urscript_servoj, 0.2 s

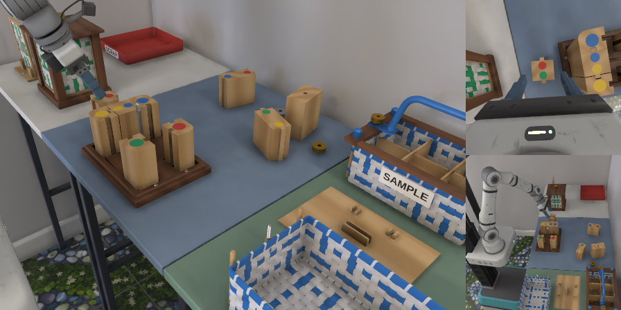R joints -49 16 122 -39 32 -96, 431 312 114, 42 -3 -91, -6 -100 0, 70. Torso joints 421. Base. Camera 164 -538 517, 50 65 -57, 80 -60 2
servoj([-0.8540, 0.2754, 2.1311, -0.6753, 0.5641, -1.6808])
rq_move(92)
set_torso([0.421])
set_base([0.000, 0.000, 0.0000])

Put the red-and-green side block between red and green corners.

servoj([-0.8266, 0.3519, 2.1307, -0.7583, 0.4957, -1.6087])
rq_move(154)
